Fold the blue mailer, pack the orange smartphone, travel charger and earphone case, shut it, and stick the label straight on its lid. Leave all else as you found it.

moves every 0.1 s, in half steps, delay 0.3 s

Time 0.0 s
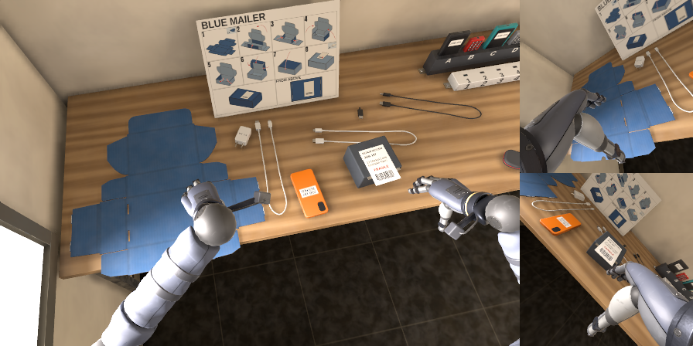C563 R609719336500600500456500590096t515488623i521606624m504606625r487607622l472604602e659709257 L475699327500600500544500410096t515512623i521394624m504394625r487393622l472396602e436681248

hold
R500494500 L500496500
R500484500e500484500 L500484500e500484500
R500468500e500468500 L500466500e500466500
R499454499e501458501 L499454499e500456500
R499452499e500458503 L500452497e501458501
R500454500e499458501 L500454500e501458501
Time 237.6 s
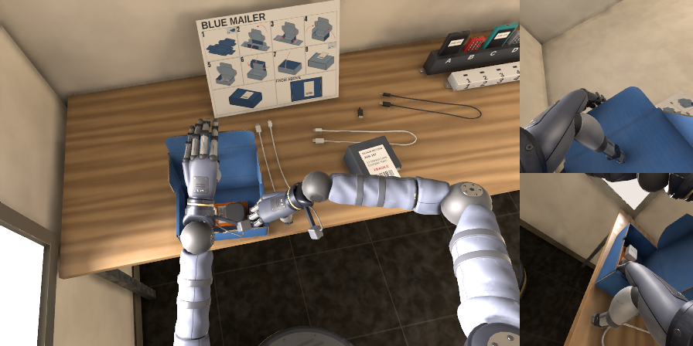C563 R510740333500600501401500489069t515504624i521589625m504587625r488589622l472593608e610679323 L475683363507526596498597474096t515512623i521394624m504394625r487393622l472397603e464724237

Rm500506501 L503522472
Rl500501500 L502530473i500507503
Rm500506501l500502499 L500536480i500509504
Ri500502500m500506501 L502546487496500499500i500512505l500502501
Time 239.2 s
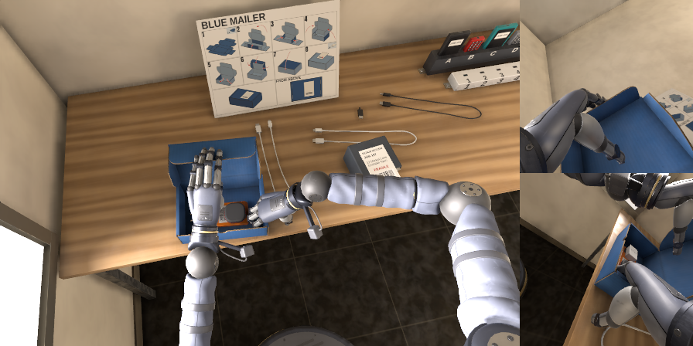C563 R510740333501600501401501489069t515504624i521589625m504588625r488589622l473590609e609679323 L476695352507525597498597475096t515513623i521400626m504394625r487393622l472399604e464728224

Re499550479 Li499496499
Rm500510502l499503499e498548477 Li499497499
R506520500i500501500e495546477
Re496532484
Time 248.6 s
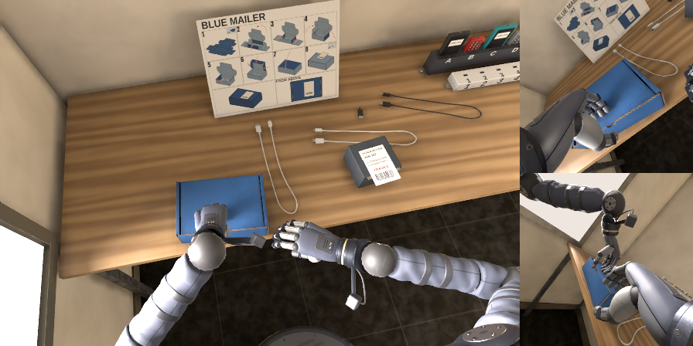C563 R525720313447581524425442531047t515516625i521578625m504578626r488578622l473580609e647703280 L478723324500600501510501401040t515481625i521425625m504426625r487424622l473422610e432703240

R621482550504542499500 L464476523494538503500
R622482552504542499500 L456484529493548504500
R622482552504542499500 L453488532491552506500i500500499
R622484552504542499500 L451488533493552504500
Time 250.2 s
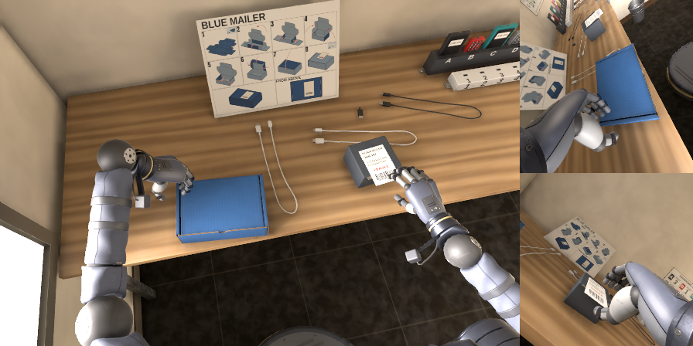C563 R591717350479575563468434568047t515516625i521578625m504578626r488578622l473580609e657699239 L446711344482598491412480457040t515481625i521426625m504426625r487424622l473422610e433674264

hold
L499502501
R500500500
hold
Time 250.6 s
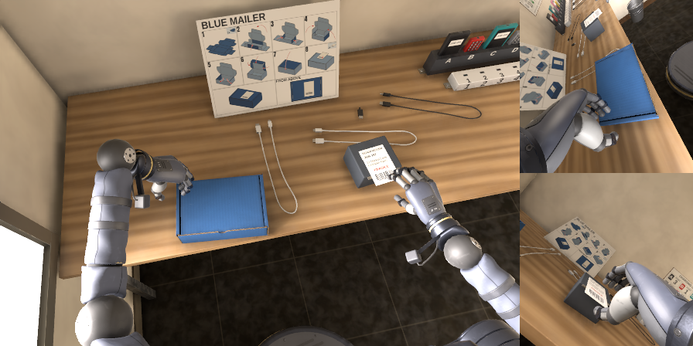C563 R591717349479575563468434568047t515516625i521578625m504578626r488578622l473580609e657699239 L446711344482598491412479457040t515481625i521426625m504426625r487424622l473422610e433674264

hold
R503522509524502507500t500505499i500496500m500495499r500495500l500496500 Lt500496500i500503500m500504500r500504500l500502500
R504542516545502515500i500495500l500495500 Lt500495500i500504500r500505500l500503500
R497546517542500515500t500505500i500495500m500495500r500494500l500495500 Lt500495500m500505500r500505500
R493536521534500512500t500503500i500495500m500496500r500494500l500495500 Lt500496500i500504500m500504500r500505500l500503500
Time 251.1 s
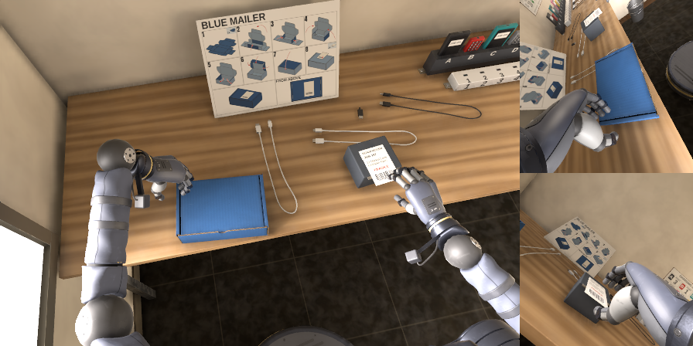C563 R591717350478573565468432566047t515516625i521578625m504578626r488578622l473580609e653705235 L446711344482598491412479457040t515481625i521426625m504426625r487424622l473422610e433674264

R490522527521500507500t499503500i500496500m500496500r500494500l500495500 Lt500499499i499500500m500499500r500503500l500505500
R490508530510500504500t499504500i500495500m500495500r500494500l500495500 Lt500493499i499503500m500501500
R492500527504500501500i500495500m500496500r500494500l500495500 Lt500499500i500499500
R495500518t500504500i500495500m500496500r500494500l500495500 Lt500494499i500503500m500503500
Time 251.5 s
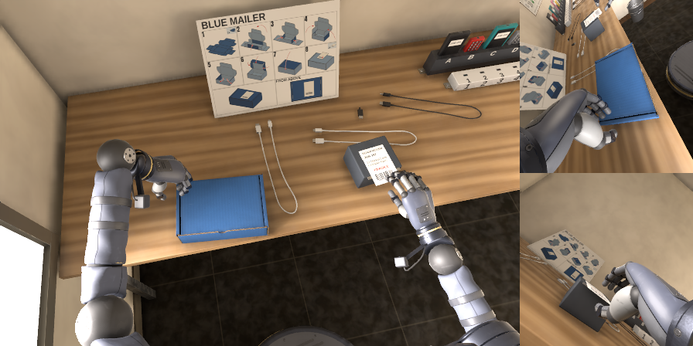C563 R590725355473549583477413543034t516522624i521571625m504571625r488570622l473573609e630722230 L446711344482598491412479457029t516475625i521431625m504432625r487431622l473426610e433674264

R497498508t500504500i500495500m500495500r500494500l500495500 Lt499502500i500501500m500501500
Rt500504500i500495500r500494500l500495500 Lt500496499i500502500m500501500
R500498500t500504500i500495500m500495500r500494500l500495500 Lt500503501
R500498500t500504500i500495500m500495500r500494500l500495500
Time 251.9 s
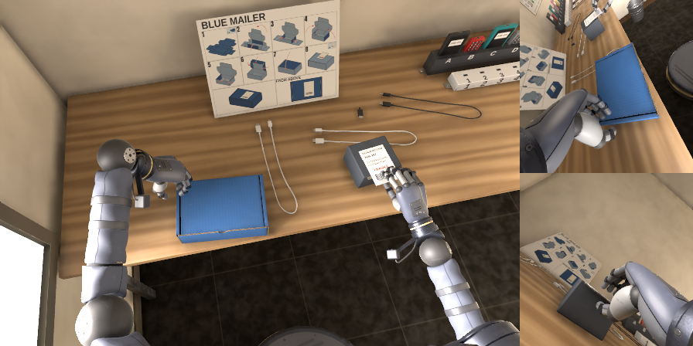C563 R589725360472546585478411541024t515527624i521565625m504566625r488563622l473566609e629723234 L446711344482598491412479457023t516471624i521432625m504433625r487432622l473430610e433674264

R500496500t500505500i500495500m500495500r500494499l500495500 Lm500499500
Rt500505500i500495500m500495500r500495499l500495500
R500498500t500505500i500495500m500495500l500495500 Li500499500
R500498500t500505500i500495500m500495500l500495500
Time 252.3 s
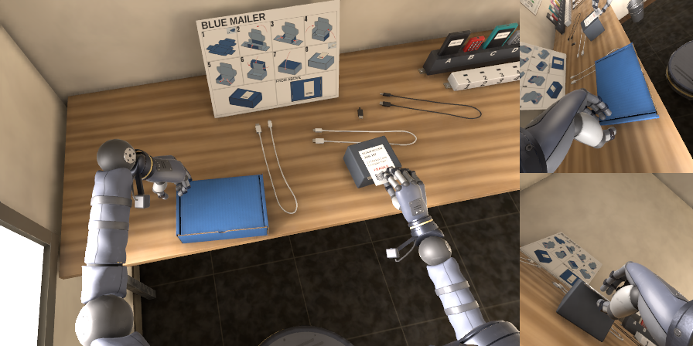C563 R588725360472546585478411541013t515531624i521559625m504559625r488555622l473560609e629723234 L446711344482598491412479457024t515473624i521433625m504433625r487432622l473430610e433674264

Rt500505500i500495500m500495500l500497500
Rt500505500
Rt500503499i500497499m500500499r500496500l500496500
Rt501510496i500494497m500499498
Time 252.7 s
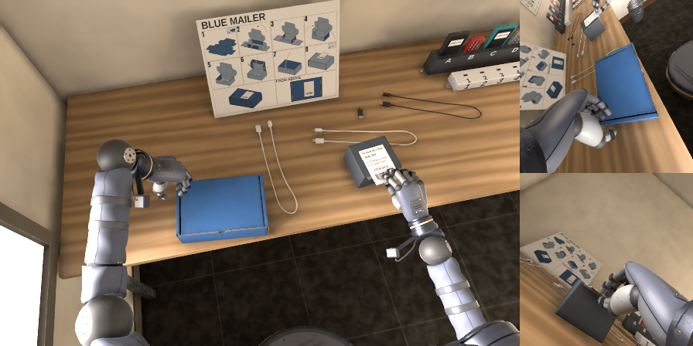C563 R588724360472546584478411541001t515537625i521553626m504553625r488551621l472554609e629723234 L446711344482598491412479457026t515473624i521432625m504432625r487432622l473430610e433674264

Rm500498499r500498500l500498500
Rt500502500i500498500m500499501r500501500l500502500
R500500500t500498501i499501501m500501501r500503500l500504500
Rt500497501i499502501m500503501r500505500l500505500
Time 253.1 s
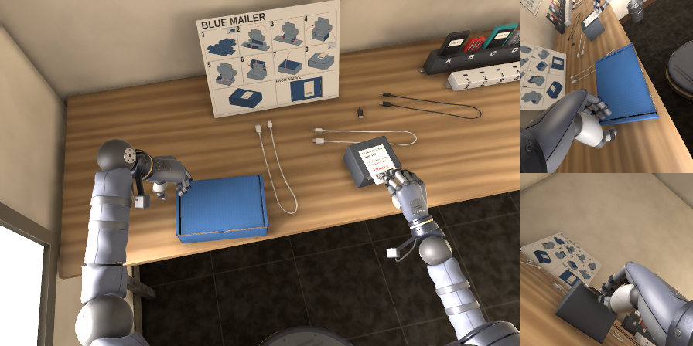C563 R588724360472546585478411541000t515539624i521552626m504552624r487548622l472550609e629723234 L446711344482598491412479457026t515473624i521432625m504432625r487432622l473430610e433674264

Rt500496500i500504500m500504500r500505500l500505500
Rt500494500i500507501m500505500r500505500l500505500
Rt500487500i500511500m500511500r500509500l500512500
Rt500487499i500513500r500509500l500510500
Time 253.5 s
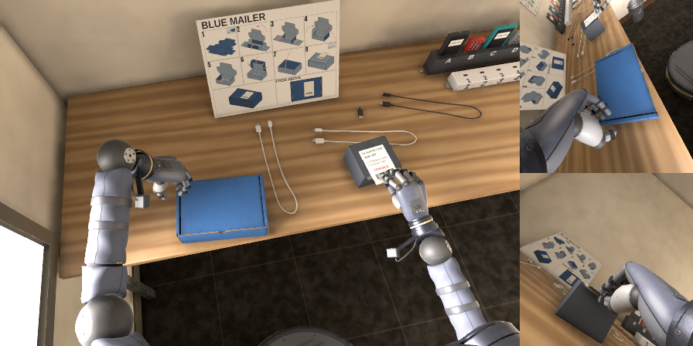C563 R588724360472546585478411541001t515538625i521554627m504553626r487552621l472554609e629723234 L446711344482598491412479457026t515473624i521432625m504432625r487432622l473430610e433674264

Rt499490499i500510499r500508500l500507500
R501500496500500500500t499491500i500503499
Rt500500501i500499499
Rt500505500
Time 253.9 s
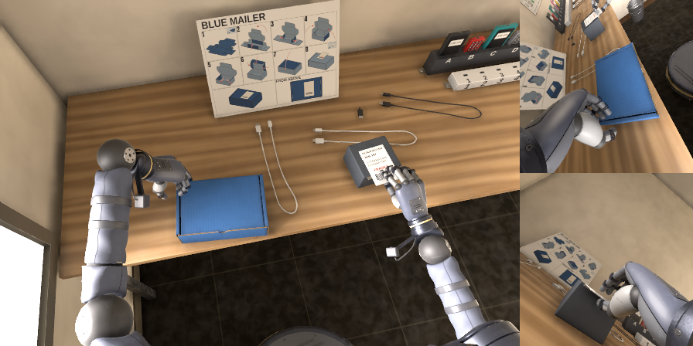C563 R588724361472546585478411540020t516529624i521564627m504564626r487562621l472566609e629723235 L446712344482598491412479457026t515473624i521432625m504432625r487432622l473430610e433674264

Rt500506500
R499504504
R498506507
hold
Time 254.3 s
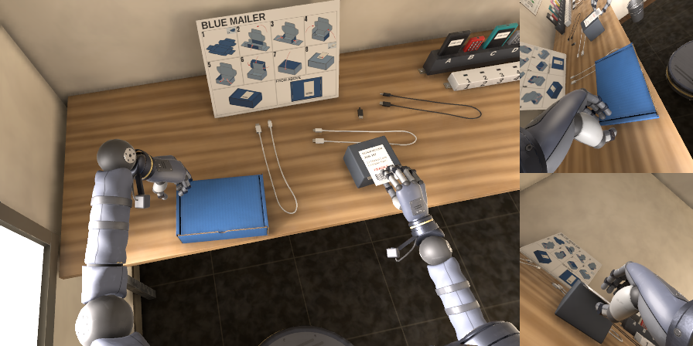C563 R588724360472546585478411541024t515526624i521565626m504565626r487565621l472567609e629723234 L446711344482598491412479457026t515473624i521432625m504432625r487432622l473430610e433674264

hold
hold
R500500500
Rt500504500i500495500m500495500r500496500l500495500
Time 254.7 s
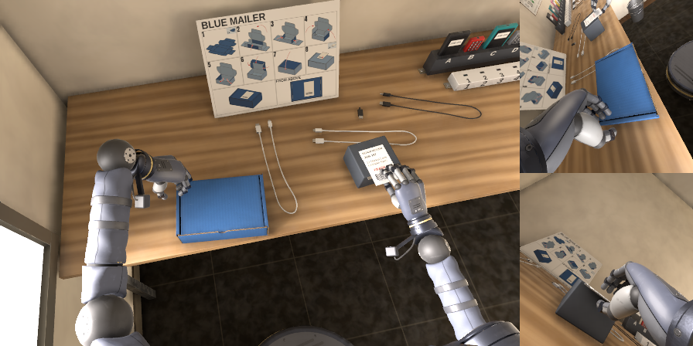C563 R588725361472546585478411540021t515529624i521565626m504565626r487565621l472567609e628724235 L446711344482598491412479457026t515473624i521432625m504432625r487432622l473430610e433674264

R500498500i500494500m500494500r500495500
Rt500504500i500494500m500494500r500495500l500494500
R500496500t500504500i500494500m500494500r500495500l500494500
R500496500t500504500i500494500m500494500r500495500l500494500
R500496500t500504500i500493499m500494499r500495500l500494500
Rt500504500m500495499r500495500l500495500
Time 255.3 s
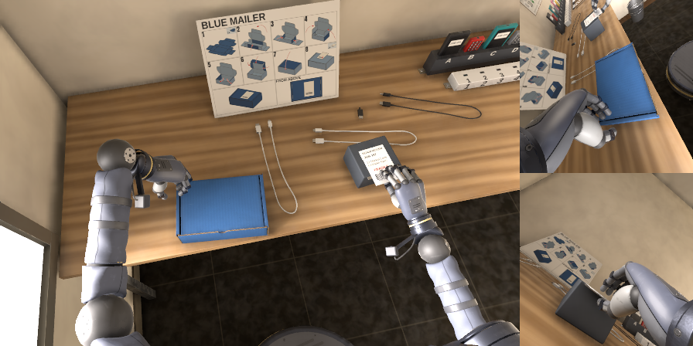C563 R588725361472546585478411540011t515533624i521558626m504559626r487560621l472561609e629724235 L446711344482598491412479457026t515473624i521432625m504432625r487432622l473430610e433674264

R501498499t500505500i500497500r500495500
Rt500505500i501500500
R500500500i500498499l500499500
Rt500507497i500495498m500498499r500496500l500496500
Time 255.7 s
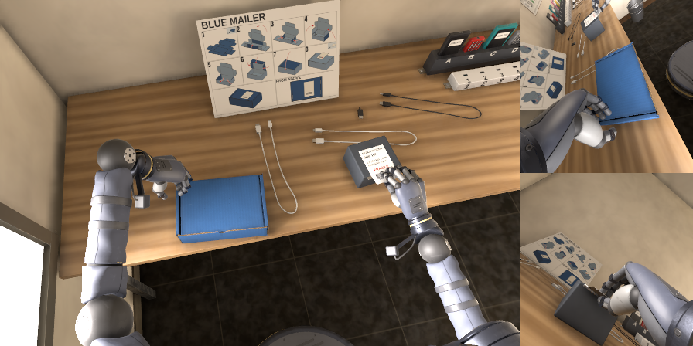C563 R588724361472546585478411540000t515537625i521552626m504552625r487553622l472554610e629723235 L446711344482598491412479457026t515473624i521432625m504432625r487432622l473430610e433674264

Rt500508497r500497500l500497500
Rt500503499i500499500m500499500r501500500l501500500
Rt500500501i500503501m500502501r500503500l500504500
Rt500498500i500504501m500504500r500505500l499505500
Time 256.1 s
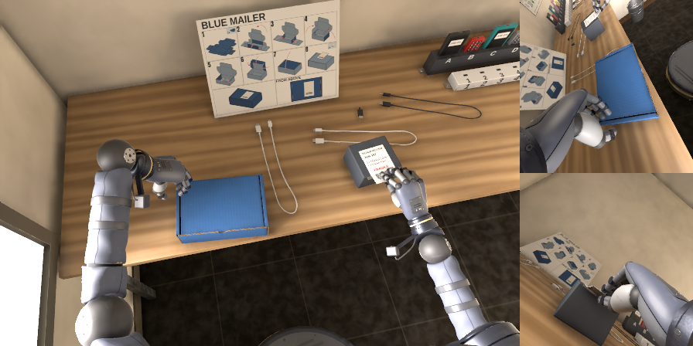C563 R588724361472545585478411540000t515538625i521551626m504551625r487549622l472551610e629723235 L446711344482598491412479457026t515473624i521432625m504432625r487432622l473430610e433674264

Rt500496500i500505501m500505500r499505500l500505500
Rt500495500i500506501m500505500r500506500l500505500
Rt500488499i500513500m500511500r500512500l500510500
Rt500488499i500509499r500509500l500507500
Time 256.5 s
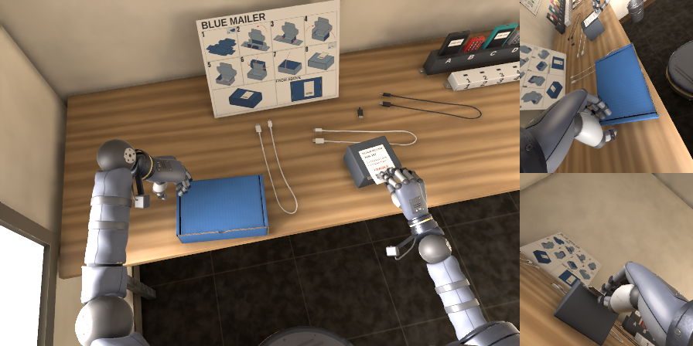C563 R588724361472546585478411540001t515537625i521552626m504553625r487552622l472554610e629723235 L446711344482598491412479457026t515473624i521432625m504432625r487432622l473430610e433674264

Rt499490498i500511499r500507500l500507500
Ri500505499l500505500
Rt499501500
Rt500505501i500499500
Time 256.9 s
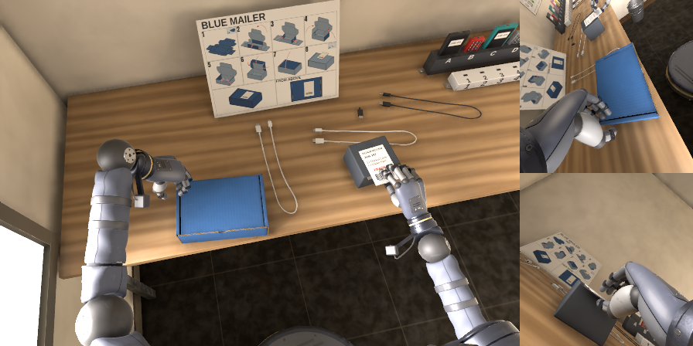C563 R588724362472545585478411540019t516528624i521561626m504564625r487563622l472563610e629723236 L446712344482598491412479457026t515473624i521432625m504432625r487432622l473430610e433674264

hold
R499504504
R497508506
R499506504t500501500
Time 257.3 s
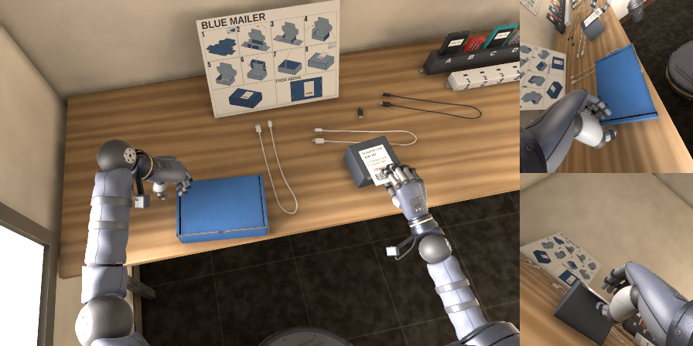C563 R588724361472546585478411541023t515527624i521565626m504565625r487565622l472568610e629723235 L446711344482598491412479457026t515473624i521432625m504432625r487432622l473430610e433674264

hold
hold
hold
hold
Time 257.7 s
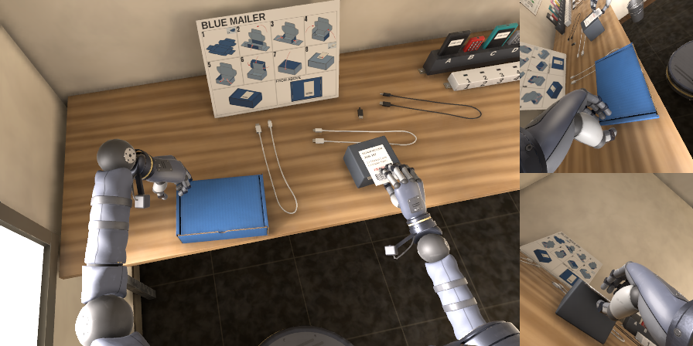C563 R588725362472546585478411541021t515529624i521564626m504565625r487565622l472568610e628724236 L446711344482598491412479457026t515473624i521432625m504432625r487432622l473430610e433674264

R500498500t500504500i500494499m500496500r500496500l500495500
R500496500r500495500l500494500
R500496500t500504500i500494500m500495500r500495500l500494500
R500496500t500504500i500496500m500495500r500495500l500494500
R500496500t500504500i500496500m500495500r500495500l500494500
R500496500t500499500i500495500m500495500r500495500l501493500
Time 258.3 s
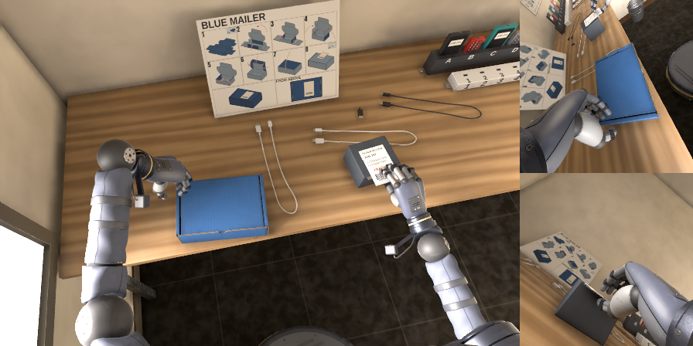C563 R588724362472546585478411540012t515533624i521559625m504561625r487561622l472562610e629724236 L446711344482598491412479457026t515473624i521432625m504432625r487432622l473430610e433674264

Ri500495500m500495500r500495500
Ri500495500m500495500r500495500
Rt500505499i500499499m500501500r500495500l500497499
Rt500510497i500498498m500501499
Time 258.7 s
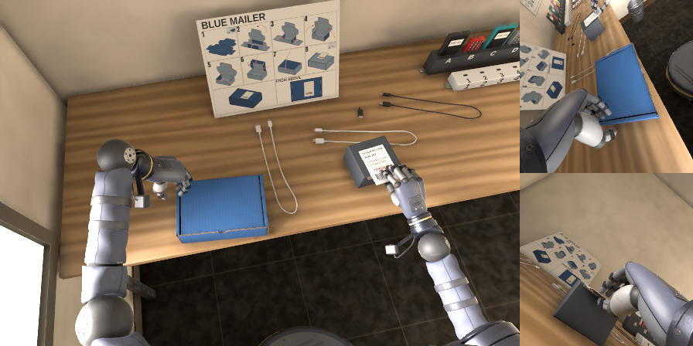C563 R588724362472546585478411541007t515532625i521553626m504554625r487554622l473554610e629724236 L446711344482598491412479457026t515473624i521432625m504432625r487432622l473430610e433674264

Rt500509498
Rt500508498i500499500m500499500r500498500l500499500
Ri500498500m500499500
hold
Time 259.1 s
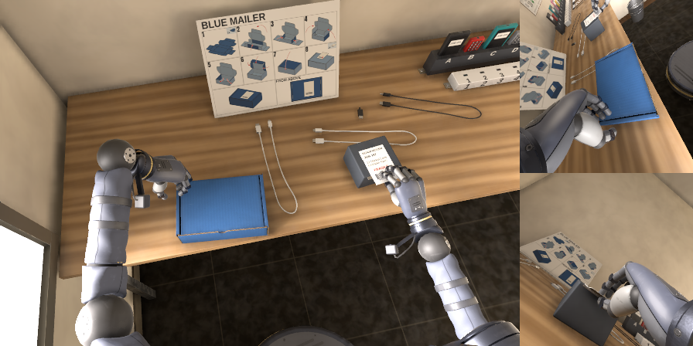C563 R588724362472546585478411541002t515536624i521551624m504554624r487550622l473551609e629724236 L446711344482598491412479457026t515473624i521432625m504432625r487432622l473430610e433674264

Rt501508498i499496498m500499499l500499500
Rt501509497m500498499
Rt501510497i499495498
Rt501511497e508496503
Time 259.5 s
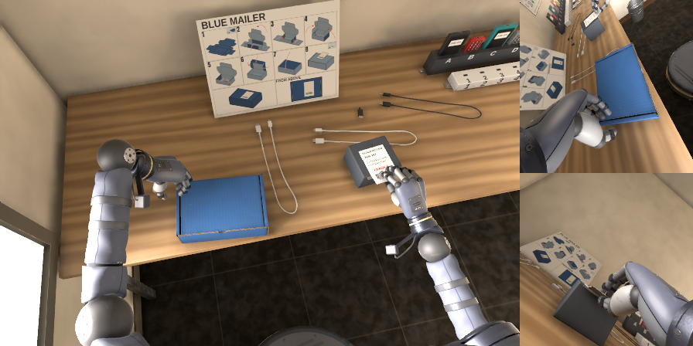C563 R588724362472546585478411541000t515536624i521550625m504553624r487548622l473551609e629723236 L446711344482598491412479457026t515473624i521432625m504432625r487432622l473430610e433674264

Ri500494498e515492505
Rt501512496i500493497m500499500e517492506
Rt501514496i500491497m500498500r501499499l500499500
Rt501515495e515492507
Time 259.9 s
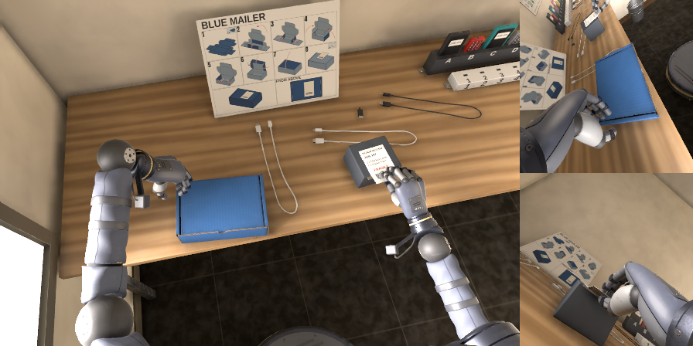C563 R588724362472546585478411541000t515538624i520551625m504551624r487548622l473550609e631723237 L446711344482598491412479457026t515473624i521432625m504432625r487432622l473430610e433674264

Ri499490496r500498500
Rt501516494i498490496m501498499r500499500e517490509
Re521488510
Rm500498499r501497499e521488510
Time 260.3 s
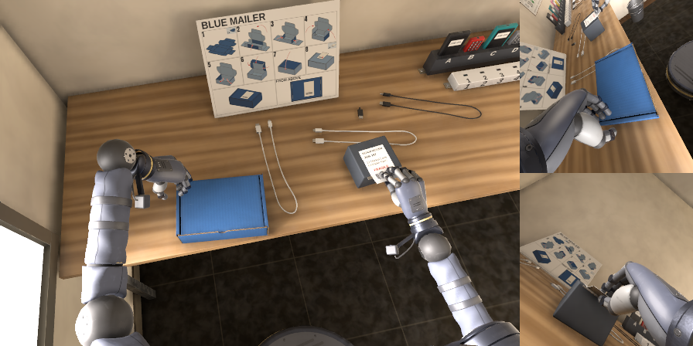C563 R588724362472546585478411541000t515538624i522550625m504550624r488548622l473549609e634721237 L446711344482598491412479457026t515473624i521432625m504432625r487432622l473430610e433674264

Re518488510
Re521486513
Re524484513
Re527482516
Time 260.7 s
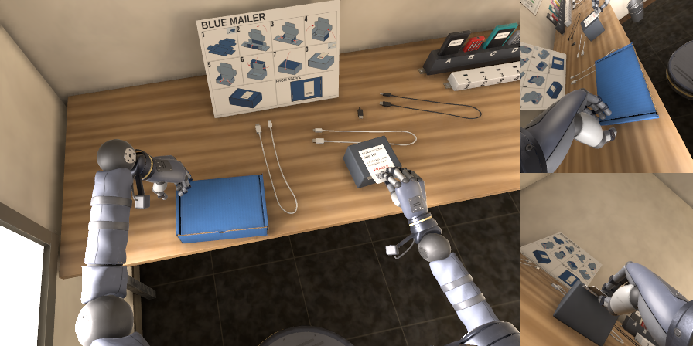C563 R588724362472546585478411541000t515538624i520550625m504550624r488547622l473549609e638718239 L446711344482598491412479457026t515473624i521432625m504432625r487432622l473430610e433674264

Re531478520
R497500503e535472525
Re539466529
Re542460535
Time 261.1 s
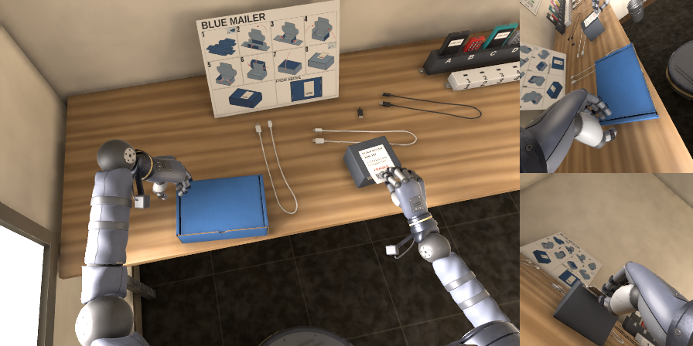C563 R588724362472545585478411540000t515538624i520550625m504549624r488547622l473549609e644714242 L446711344482598491412479457026t515473624i521432625m504432625r487432622l473430610e433674264

Rt503517494i500490496r500499499e543454542
Re543448550
Re540444556
R497502503e534442559
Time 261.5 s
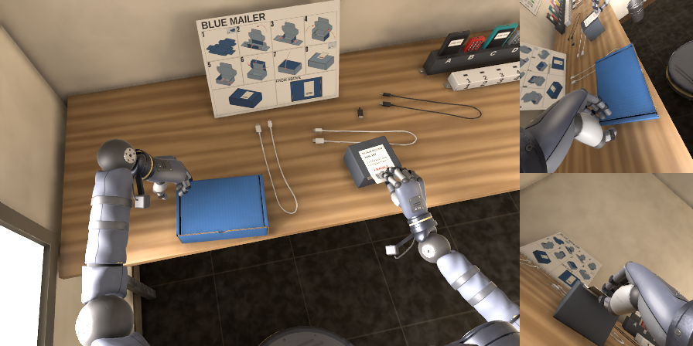C563 R588723362472545585478411540000t515538624i520549625m504549624r488547622l473549609e653706249 L446711344482598491412479457026t515473624i521432625m504432625r487432622l473430610e433674264

Re529440561
Re522442563
Re515448558
R500492497503500500500e511458540
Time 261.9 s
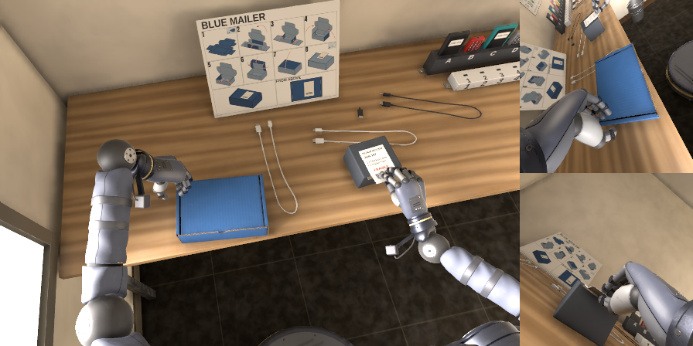C563 R588723362472545585478411540000t515538624i520550625m504549624r488547622l473549609e661693261 L446711344482598491412479457026t515473624i521432625m504432625r487432622l473430610e433674264

R502480490504500501500e510466519
R505468482508500503500
R507460476511500503500i499489495
R509456475515500505500
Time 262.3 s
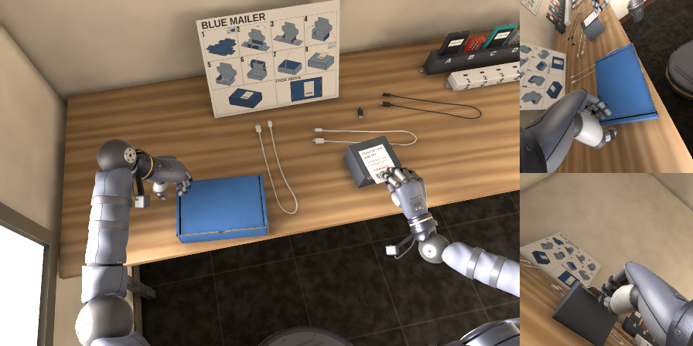C563 R588721361472544586479410539000t515539624i521549625m504550624r488547621l473549609e664683270 L446712344482598491412479457026t515473624i521432625m504432625r487432622l473430610e433674264

R510452473518500507500 L501500501
R509448466521500507500
R505444459524500507500
R477454459521502507500 L499500499
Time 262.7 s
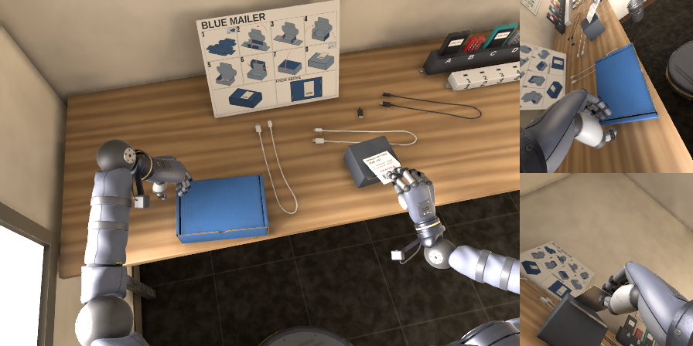C563 R590711356471533590482406529000t515539624i520549625m504551624r488546621l473549609e666676270 L446711344482598491412479457026t515473624i521432625m504432625r487432622l473430610e433674264

R435474468514504503500
R403490477507506502500 L499500499
R383496482503506500500
R373500484500506500500e412634490
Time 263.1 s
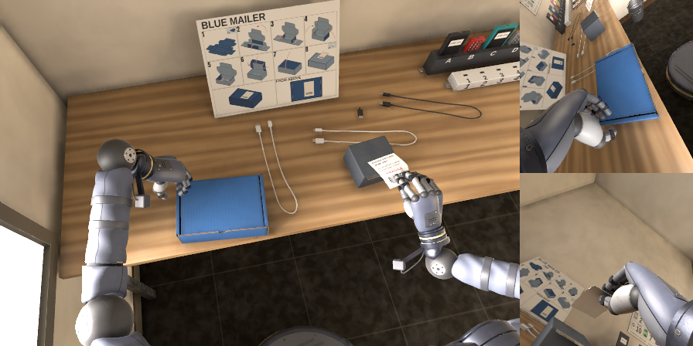C563 R584702348471519594486402515000t515539624i520549625m504551624r488546621l473549609e665681267 L446711344482598491412479457026t515473624i521432625m504432625r487432622l473430610e433674264

R369500482500504500500
R369500482500504500500
R370502484500504500500
R370502484500504500500
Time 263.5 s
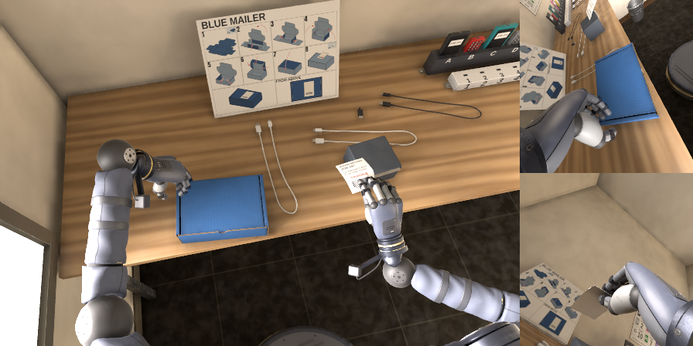C563 R558701344476517596488402515000t515539624i520549625m504551624r488546621l473549609e647710263 L446712344482598491412479457026t515473624i521432625m504432625r487432622l473430610e433674264

R369502482500504500500e368558505
R369502482500504500500e368542508
R372502482499504499500e370530509
R373502484499504499500t502515495i500488495m500496499e374516513
